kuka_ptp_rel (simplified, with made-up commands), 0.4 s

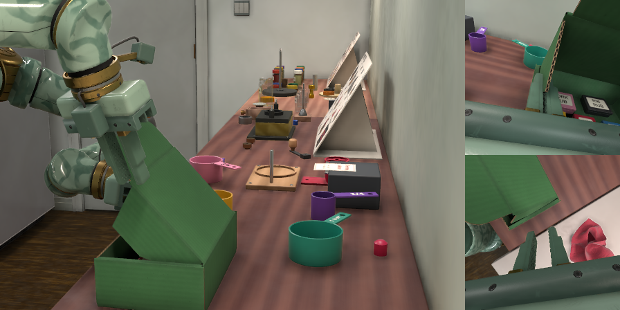R joints 135 45 -116 99 138 -79 -5, 544 -194 216, 21 27 -94, 95 -28 13, 20. L joints 74 28 -98 125 22 -124 139, 528 80 101, 99 2 -15, 3 -100 2, 2. Torso joints 271. Base. Camera 841 -965 438, -20 95 -24, 98 21 0

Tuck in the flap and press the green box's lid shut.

R: PTP_REL {A1 -1.41, A2 -19.25, A3 1.76, A4 -21.13, A5 17.63, A6 -20.81, A7 -2.19}
R: GRIP(59.5)
L: PTP_REL {A1 0.13, A2 0.03, A3 0.41, A4 0.43, A5 0.37, A6 -0.40, A7 -0.23}
L: GRIP(0.0)
SET_torso({t1 -2.6})
